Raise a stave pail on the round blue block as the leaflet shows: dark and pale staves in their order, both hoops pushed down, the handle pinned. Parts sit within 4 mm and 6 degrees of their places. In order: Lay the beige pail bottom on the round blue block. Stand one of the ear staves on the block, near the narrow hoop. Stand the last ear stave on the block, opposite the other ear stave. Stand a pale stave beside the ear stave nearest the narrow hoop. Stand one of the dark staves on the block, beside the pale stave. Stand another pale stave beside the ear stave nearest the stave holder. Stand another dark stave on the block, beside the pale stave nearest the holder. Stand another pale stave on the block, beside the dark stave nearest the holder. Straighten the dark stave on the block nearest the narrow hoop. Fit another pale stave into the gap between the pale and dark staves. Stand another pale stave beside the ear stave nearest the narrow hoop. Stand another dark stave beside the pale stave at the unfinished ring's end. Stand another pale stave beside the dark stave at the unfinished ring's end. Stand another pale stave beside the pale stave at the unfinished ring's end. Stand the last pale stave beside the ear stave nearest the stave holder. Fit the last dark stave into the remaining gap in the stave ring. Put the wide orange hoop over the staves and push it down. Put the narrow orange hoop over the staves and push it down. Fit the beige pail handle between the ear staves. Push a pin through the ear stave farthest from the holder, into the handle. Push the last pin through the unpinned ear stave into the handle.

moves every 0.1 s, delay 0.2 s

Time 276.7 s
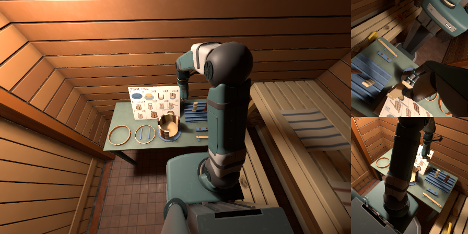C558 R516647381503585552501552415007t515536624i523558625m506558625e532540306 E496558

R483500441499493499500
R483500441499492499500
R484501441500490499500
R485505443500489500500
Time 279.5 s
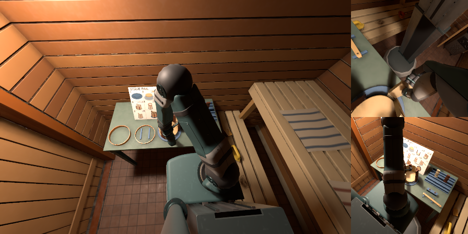C558 R497702329497588548523547415007t515536624i523558625m506558625e502557312 E496558

Rt500497500i500504500m500503500
Rt500497500m500503500
Ri500503500
Ri500501500m500502500
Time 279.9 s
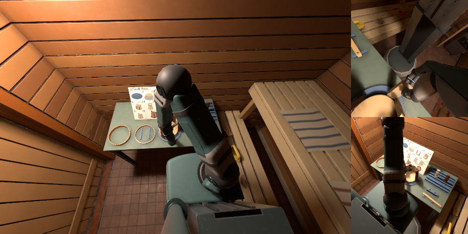C558 R497702329497588548523547415011t515533624i523560625m506560625e502557312 E496558

Rm500501500
hold
R499498504
R498497509t500499500i500501500m500501500
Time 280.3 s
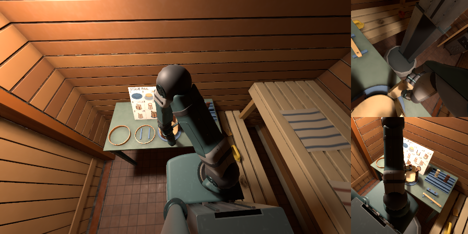C558 R497702329497588548523547415015t515532624i524562625m506562625e502557312 E496558

R497497514
R496498517
R495498518500500500500
R495499517
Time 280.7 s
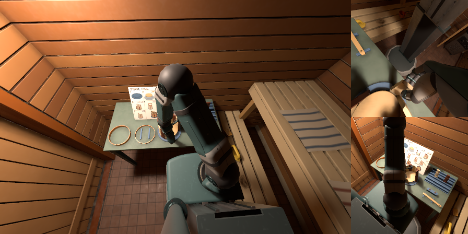C558 R496701334497588547523547415016t515531624i524563625m506562625e503557313 E496558

R496500514500500500500
R497500510t500494500i500506500m500506500
R498500506
hold
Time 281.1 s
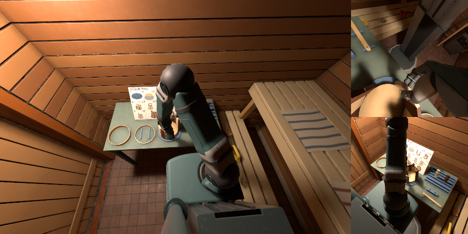C558 R494701341497588547522546414019t515530624i524564625m506564625e504559316 E496558

hold
hold
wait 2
R500493500
R500484500500500500500
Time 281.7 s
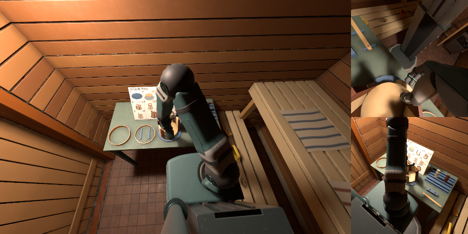C558 R493701342497588547522546414028t515525624i524569625m506568625e504559316 E496558

R500471499
R500461499
R500453501500502500500
R501452502500506499500t501499500m500501500
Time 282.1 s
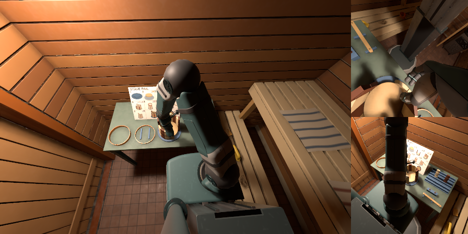C558 R493692341497588547522547414028t515525624i524569625m506569625e507554312 E496558

R504464507501518497500
R506479513503532495500
R507492517504542494500
R508499520504548493500
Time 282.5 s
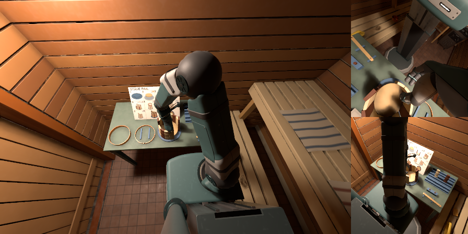C558 R495674344508587548507548412029t515525624i524569625m506569625e515543303 E496558

R510501521504551492500
R511501522504552492500
R511501523504552492500
R512501523504553492500
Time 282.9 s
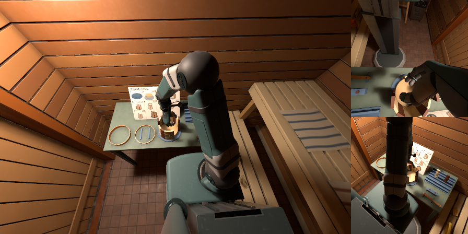C558 R501673352549581531452555432030t515524624i524569625m506569625e516546308 E496558

R513501523504554492500
R514501524504554491500
R515500524503553491500
R516500523503553491500
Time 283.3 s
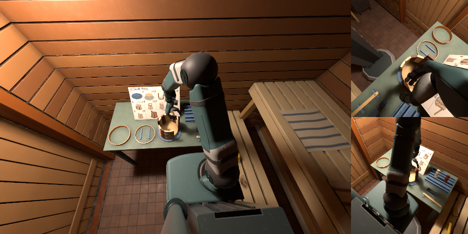C558 R507673361567573486426566488030t515524624i524569625m506569625e519552318 E496558

R516501522503554491500
R517501522503554491500
R518500521502554490500
R518500520502553490500
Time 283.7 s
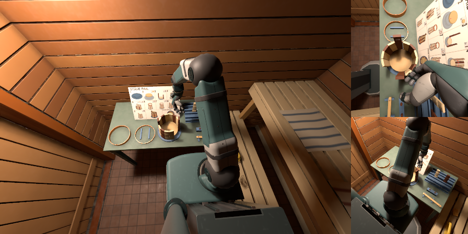C558 R513673369545566440451574546030t515524624i524569625m506569625e525558326 E496558

R518500519502552490500
R518500518502552490500
R518500517501551490500
R518500516501551489500
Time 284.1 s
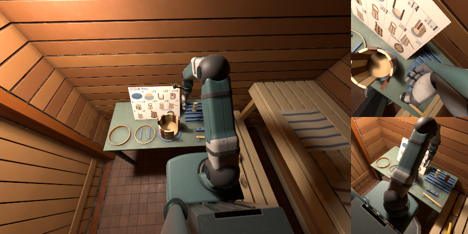C558 R520673378497565424510576564030t515524624i524569625m506569625e533561330 E496558

R517499516501550489500
R516499516500549489500
R515499515500548489500
R514499514500548489500
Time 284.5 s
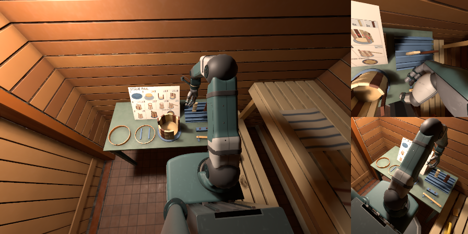C558 R527673386454570445563569535030t515524624i524569625m506569625e539561332 E496558

R513499514500547489500
R512499514499546489500
R512499515499546489500
R512499516499546488500
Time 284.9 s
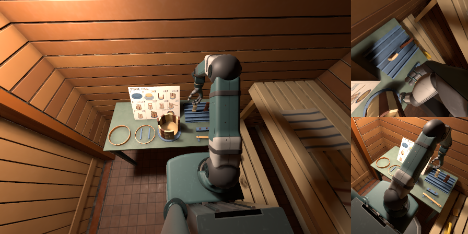C558 R533673394440579484580557481030t515524624i524569625m506569625e542562332 E496558

R511499515499545488500
R510501516500544488500
R510508516500543488500
R509516515499540489500
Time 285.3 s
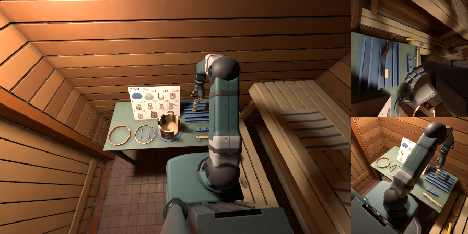C558 R540673403461589524552542426030t515524624i524569625m506569625e543566335 E496558

R507530512499531492500
R504541508500520494500
R502536504501510497500
R501523501
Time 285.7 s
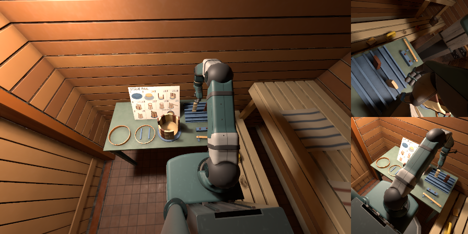C558 R544683409486593534519537409030t515524624i524569625m506569625e543574340 E496558

R501510500
R500503499500500500500
R500500500
hold
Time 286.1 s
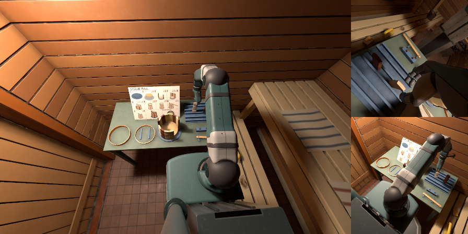C558 R544692409489593536515537408030t515524624i524569625m506569625e543581344 E496558

R500501500
R500509499
R500518499
R500523500
R500521501
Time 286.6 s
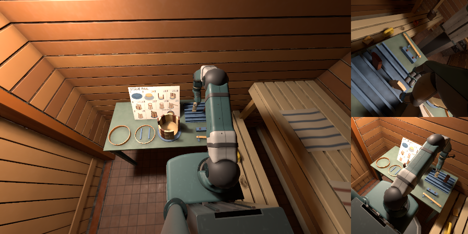C558 R544694409489593536515537408030t515524624i524569625m506569625e543583344 E496558

R500513500
hold
hold
Rt500504500i500496500m500496500
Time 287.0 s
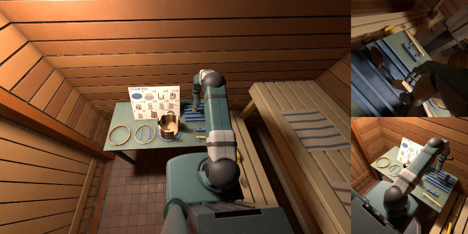C558 R544702409489593535515537408030t515524624i524569625m506569625e543588346 E496558

hold
Rt500504500i500496500m500496500
Rt500504500i500496500m500496500
Ri500496500m500496500
Rt499503500i500496500m500496500
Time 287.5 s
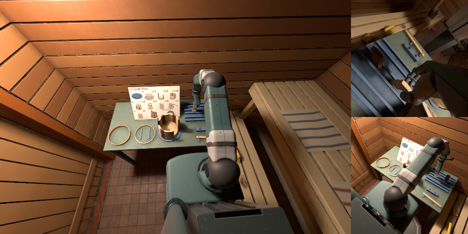C558 R544702409489593536515537408022t516528624i524565625m506566625e543588346 E496558

Rt499503500i500496500m500496500
Rt500503500i500496500m500496500
Rt500504500i500495500m500496500
Rt500499500i501500500m500496500
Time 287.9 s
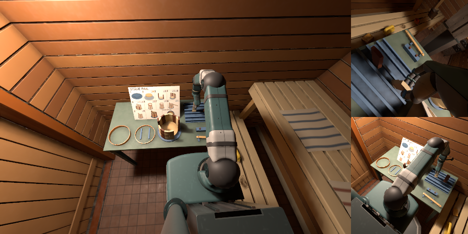C558 R544702409489593536515537408015t515531624i524561625m506561625e543588346 E496558

Ri500501500m500496500
Rt500502500i500498500m500500499
Rt501509498i499495499m500499499
Rt501514496i499493498m500498498
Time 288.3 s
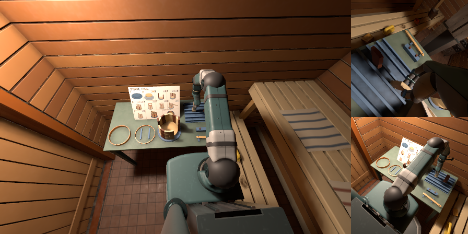C558 R544702409489593536515537408012t515531624i524559626m506557625e543588346 E496558

Rt501515495i498492497m500495498
Rt501513496
Rm499494498
hold
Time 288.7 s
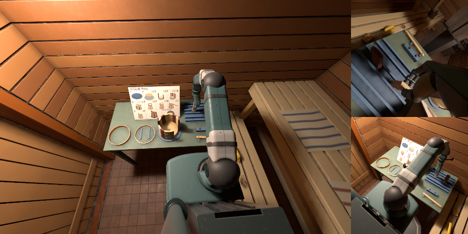C558 R544702409489593535515537408009t515534624i524558626m507557625e543588346 E496558

hold
R500492500
R500483499
R500474495
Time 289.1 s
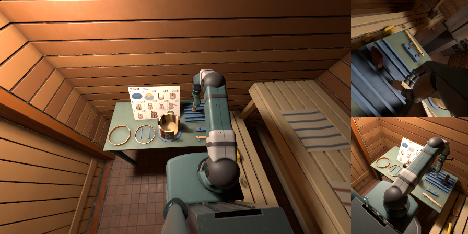C558 R544702409490593535515537408009t515534624i524558626m506557625e543588346 E496558

R501467491
R501459489502500500500
R501452488504500500500
R500445492507500500500
